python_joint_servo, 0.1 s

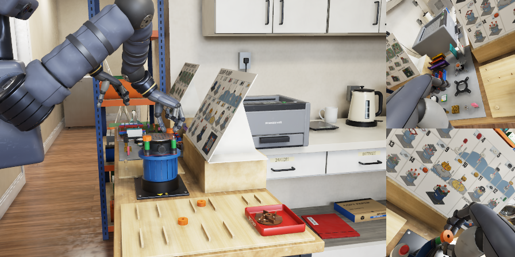R joints 132 12 -128 110 83 -67 116, 528 -57 194, 4 -1 -100, 92 -38 4, 18, tips 14 29 124, 24 63 125, 6 62 125, -10 42 56, -22 41 51. L joints 66 71 -42 126 70 -91 47, 471 305 240, 0 0 -100, -100 0 0, 96, tips 15 12 123, 21 -106 124, 4 -106 125, -13 -107 122, -28 -104 102. Torso joints 636. Base. Camera -62 -1149 446, 52 83 -20, 85 -53 -1
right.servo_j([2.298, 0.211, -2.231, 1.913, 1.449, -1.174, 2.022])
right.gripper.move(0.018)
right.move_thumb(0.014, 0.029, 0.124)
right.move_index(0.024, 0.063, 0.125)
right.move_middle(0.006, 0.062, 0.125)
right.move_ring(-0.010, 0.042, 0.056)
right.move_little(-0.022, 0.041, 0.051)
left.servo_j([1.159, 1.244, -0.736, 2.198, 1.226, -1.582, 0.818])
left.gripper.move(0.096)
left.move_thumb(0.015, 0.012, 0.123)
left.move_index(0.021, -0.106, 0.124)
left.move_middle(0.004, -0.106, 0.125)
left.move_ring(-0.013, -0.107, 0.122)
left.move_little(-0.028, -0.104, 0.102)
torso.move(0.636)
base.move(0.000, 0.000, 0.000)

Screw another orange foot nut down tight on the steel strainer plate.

right.servo_j([2.124, 0.136, -2.065, 1.709, 1.563, -1.591, 2.310])
right.gripper.move(0.003)
right.move_thumb(0.018, 0.041, 0.121)
right.move_index(0.023, 0.057, 0.123)
right.move_middle(0.006, 0.057, 0.123)
right.move_ring(-0.011, 0.042, 0.056)
right.move_little(-0.021, 0.041, 0.052)
left.servo_j([1.154, 1.249, -0.735, 2.197, 1.227, -1.575, 0.816])
